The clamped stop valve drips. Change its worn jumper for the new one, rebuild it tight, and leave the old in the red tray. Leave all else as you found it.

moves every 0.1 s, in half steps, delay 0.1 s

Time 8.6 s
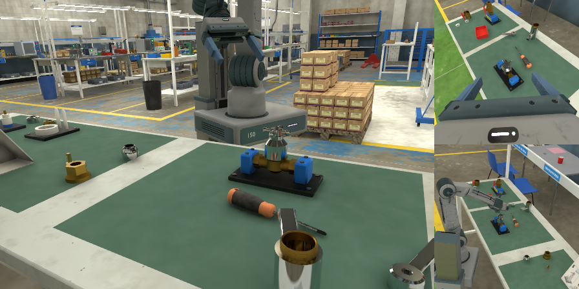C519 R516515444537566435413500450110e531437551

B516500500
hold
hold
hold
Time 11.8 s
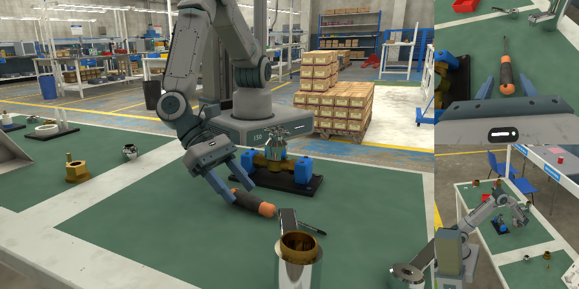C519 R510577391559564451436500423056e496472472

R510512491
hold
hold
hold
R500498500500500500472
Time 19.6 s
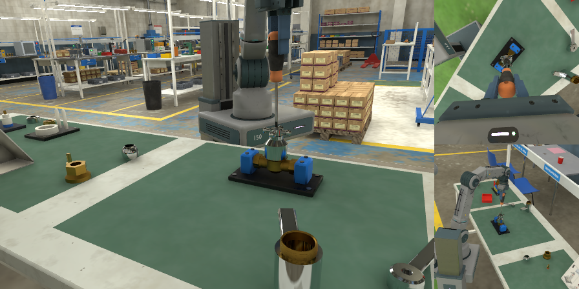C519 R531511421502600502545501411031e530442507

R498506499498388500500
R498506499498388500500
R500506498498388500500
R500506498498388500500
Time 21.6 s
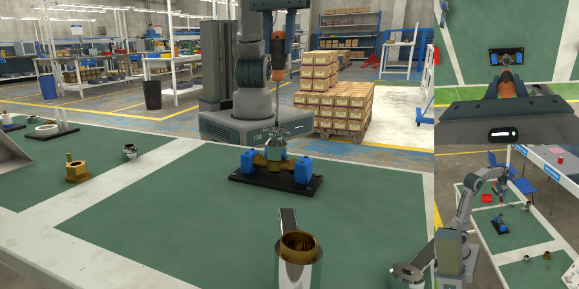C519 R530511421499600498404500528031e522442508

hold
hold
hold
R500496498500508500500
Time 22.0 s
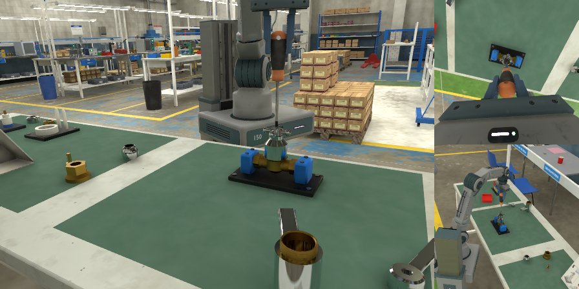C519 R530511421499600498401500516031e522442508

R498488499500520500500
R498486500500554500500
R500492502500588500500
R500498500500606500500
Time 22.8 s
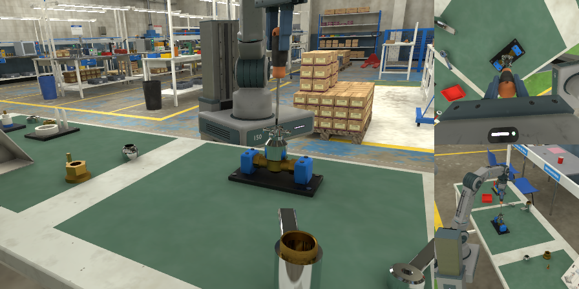C519 R530509421498600499474500597031e525441508

R500498500500610500500
R500498500500610500500
R500500500500610500500
R500502502500610500500
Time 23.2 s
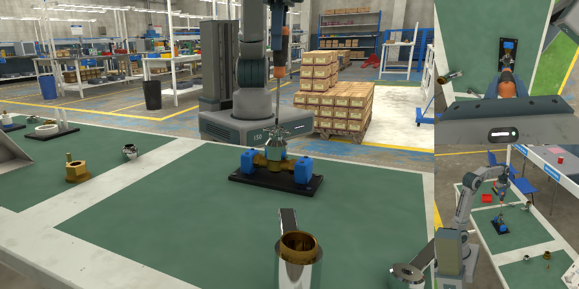C519 R530509421498600501550500587031e526442507

R500500502500610500500
R500500500500610500500
R500500500500610500500
R502500500500610498500
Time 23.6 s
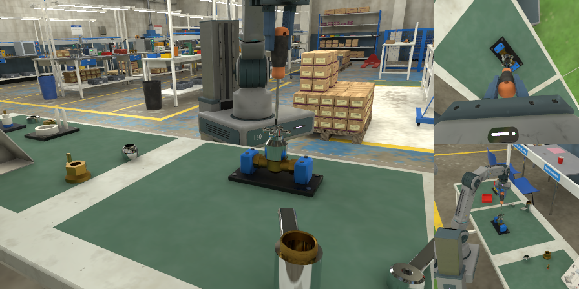C519 R530509421499600502597501526031e528442507

R502498500500610498500
R500498500500610500500e498500500
R500500500500610500500
R500500500500610500500
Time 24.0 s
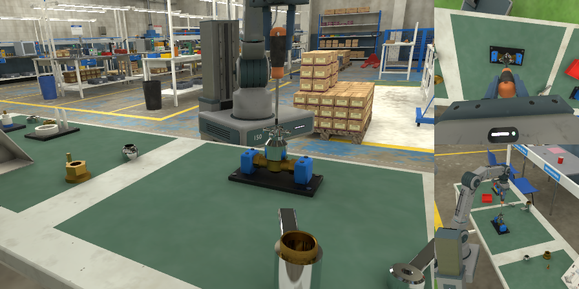C519 R530509421501600502587500450031e528442507

R502498500500610500500
R502500500500610500500
R500500500500610500500
R500500500500610500500
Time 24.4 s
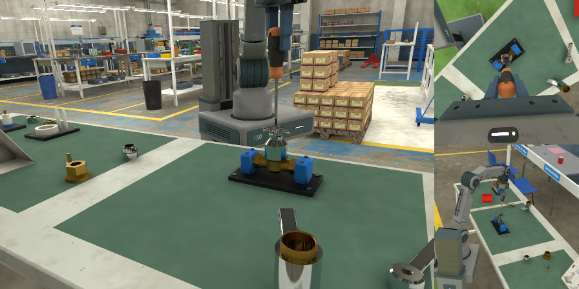C519 R530509420502600501535500406031e530442507

R500498500500602500500
R500500500500566500500
hold
R500500500500504500500
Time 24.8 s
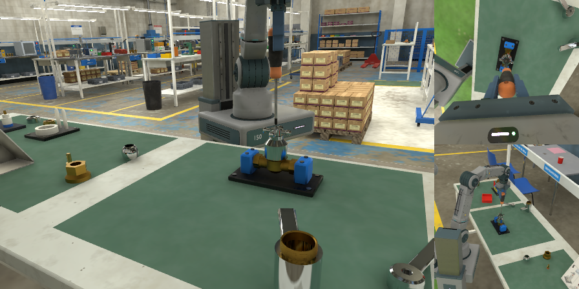C519 R530509421502600500478500403031e531441508

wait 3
R502502501
R504510501
R502514501500494500500
R500510500500456500500
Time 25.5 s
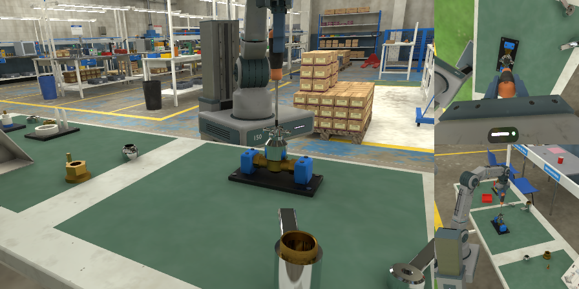C519 R531511421502600500479500402031e531441508

R500504500500416500500
R500504500500392500500
R498504500500388500500
R498504500500388498500
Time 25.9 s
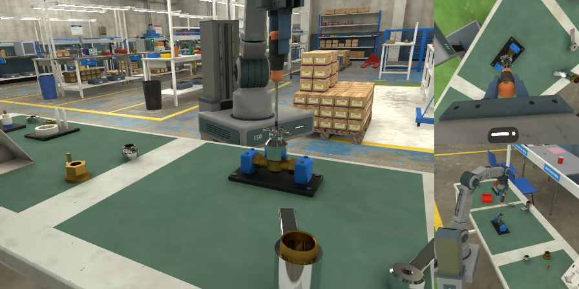C519 R531511421502600501535500406031e530442507

R498504499500388498500
R500504498500386500500
R500504498500386500500
R500504498498386500500
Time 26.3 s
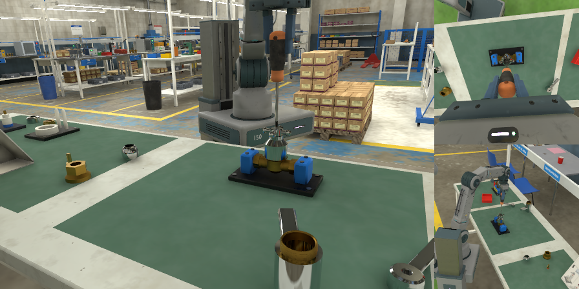C519 R531511421500600503595501469031e529442506

R498504499498388499500
R498504499498388499500
R500504498500388498500
R500504498498386500500
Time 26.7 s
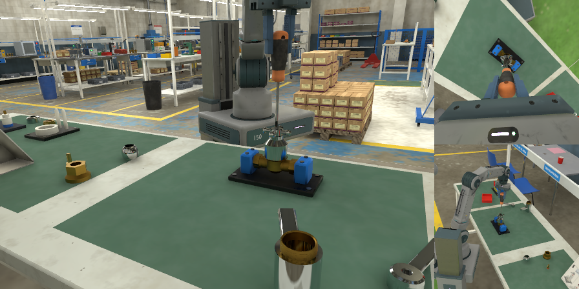C519 R530511421499600502589500546031e528442507

R500504498498386500500e486498503
R500504498500386498500
R499504496500388498500
R499504496500388498500
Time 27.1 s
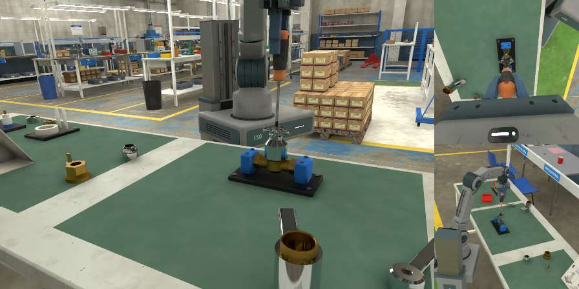C519 R530511421498600501538500592031e526442507

R501504498498386499500
R500504498500386498500
R500504498500388498500
R501504498500388500500
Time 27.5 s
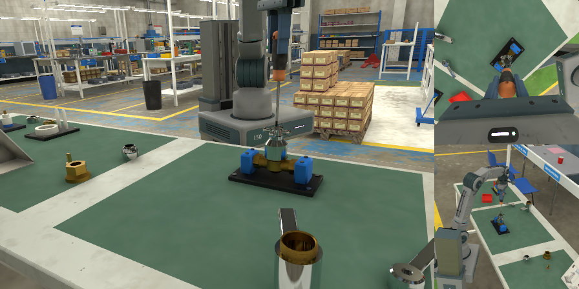C519 R530511420498600499452500588031e524442508

R502504500498386500500
R500504500500386498500
R500504500500394498500
R500504498500432500500
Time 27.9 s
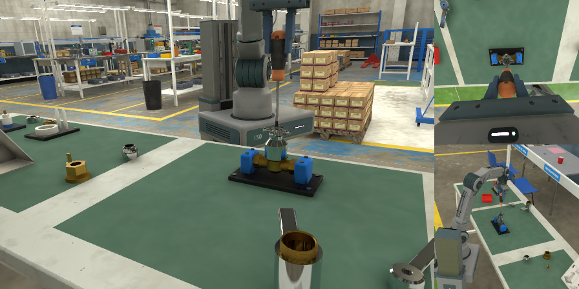C519 R530511420499600498404500528031e522441508

R500504500500472500500
hold
hold
R500494500500508500500
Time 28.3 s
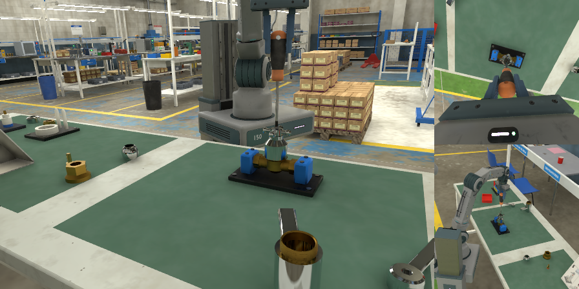C519 R530511420500600498401500516031e522441508

R500486500500522500500
R500486500500554500500
R498494500500588500500
R500500500500606500500
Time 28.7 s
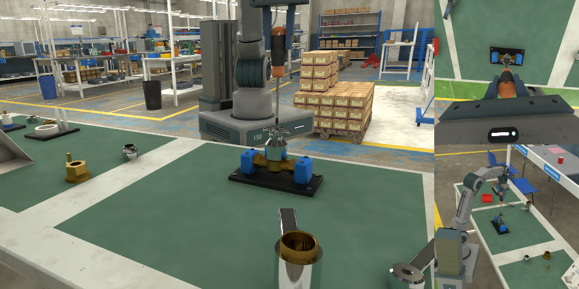C519 R530509420499600498414500550031e523441509

R500500500500610500500
R500500502500610500500
R500500502500610500500
R500500500500610500500
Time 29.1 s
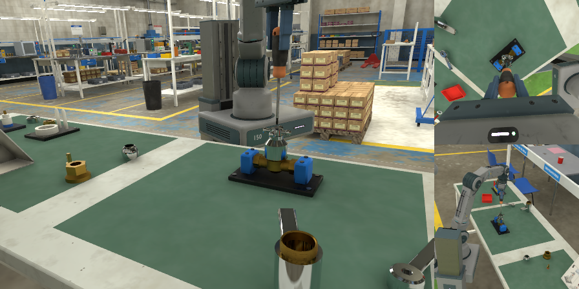C519 R530509421498600499474500597031e525441508

R500498500500610500500
R500500500502608500500
R500500502502608500500
R500500502500610500500
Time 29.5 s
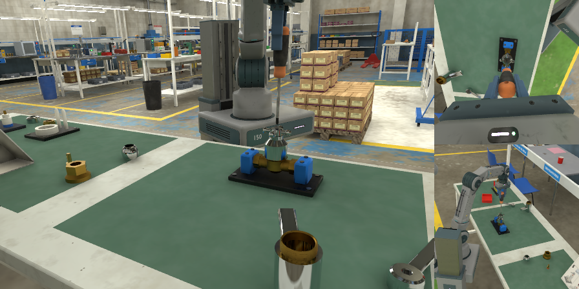C519 R530509421498600501550500587031e526442507

R502498501500610500500e500500498
R502498500500610500500
R500500500500610500500
R500500500500610500500
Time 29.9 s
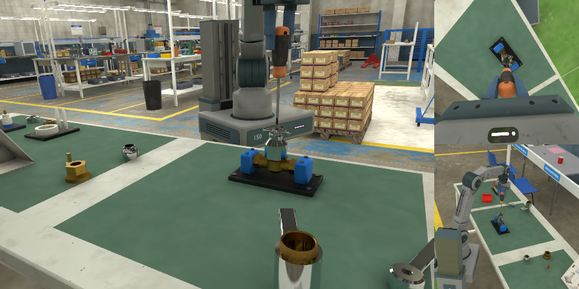C519 R530509421499600502593500536031e527442507

R502500501500610500500
R502500500500610500500
R500500500500610500500
R500498500500610500500
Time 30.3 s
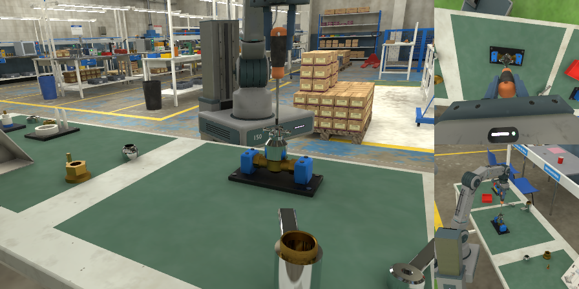C519 R531509421501600502591500459031e528442507

R500498500500610500500
R500500500500610500500
R502500500500610500500
R502500500500610500500
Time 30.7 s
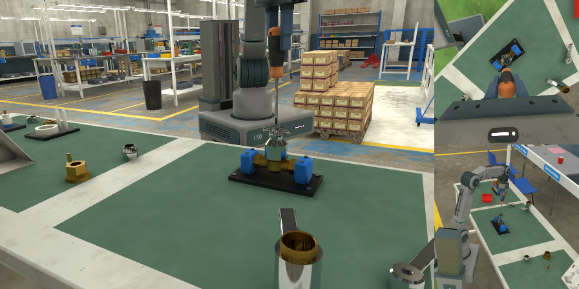C519 R531509421502600501526500404031e530441508

R500502500500604500500
R500510500500566500500
R500514500498520500500
R500512500500460500500
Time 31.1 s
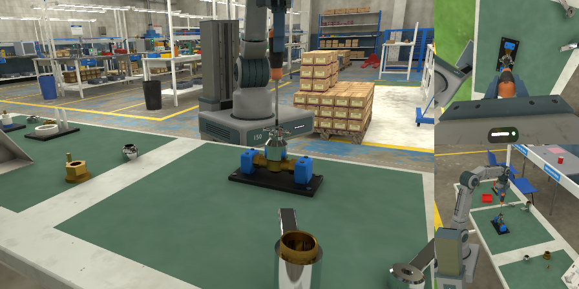C519 R531510421502600499479500402031e531441508

R500506500500416500500
R500504500500392500500
R500504500500386500500
R498504499500386500500
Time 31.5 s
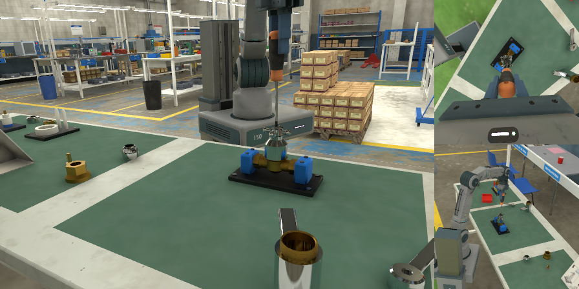C519 R531510421502600501544500410031e530441507

R498504499500386500500
R498504499500386500500e485502497
R500504498498386500500
R498504499498386500500
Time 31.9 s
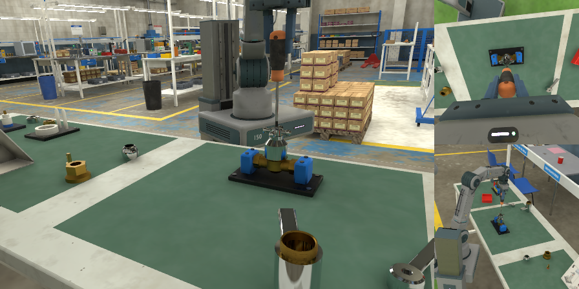C519 R531510421501600502592500460031e529442507

R500504498498386500500
R500504498498386500500
R499504496498386500500
R499504496500386498500
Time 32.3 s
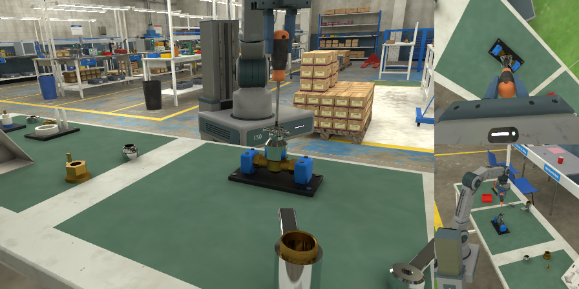C519 R530510421499600502589500546031e527442507

R499504496500386498500
R500504498498388499500
R500504498498386499500
R501504498498386499500
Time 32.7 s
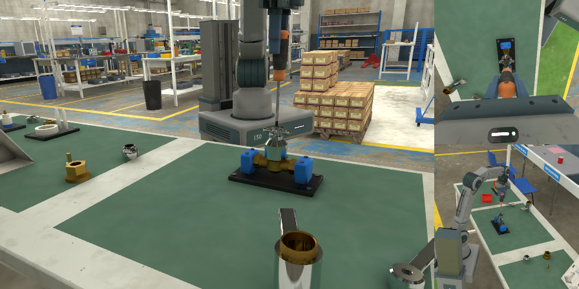C519 R530510421498600501529500596031e525442507

R501504496500386500500
R501504498498386499500
R500504498498386499500
R500504498500386498500
